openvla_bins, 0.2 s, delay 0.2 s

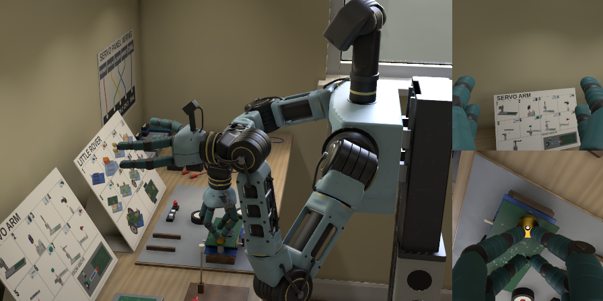R -20 207 1867, -3 89 45, -95 12 -29, 4, tips 19 -10 131, 19 10 132, -19 10 131, -19 -10 131. L -162 -16 1368, -93 -7 37, 37 -37 85, 112, tips 19 66 131, 19 -66 131, -19 -66 131, -19 66 131. Base. Camera 980, 0 -93 -37

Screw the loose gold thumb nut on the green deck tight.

126 130 122 128 46 95 9 128 128 128 128 128 128 128 128 128 128 128 128 128 128 128 128 128 128 255 128 128 128 128 128 128 128 128 128 128 128 128 128 128 128
